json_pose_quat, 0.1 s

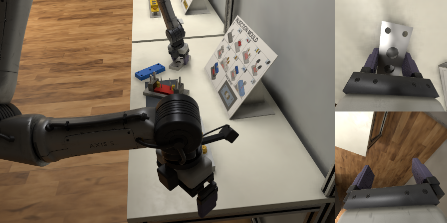R 308 -429 275, 9 4 -100, 71 -70 3, 94. L 216 593 20, 12 27 -95, 92 -40 0, 56. Base. Camera 327 -777 738, -11 78 -61, 99 11 -4
{"right": {"position": [0.308, -0.429, 0.275], "rotation": [0.003, -0.921, -0.386, -0.047], "gripper": 0.094}, "left": {"position": [0.216, 0.593, 0.020], "rotation": [0.083, -0.826, -0.543, -0.125], "gripper": 0.056}, "base": [0.000, 0.000, 0.000]}

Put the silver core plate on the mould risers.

{"left": {"gripper": 0.046}}
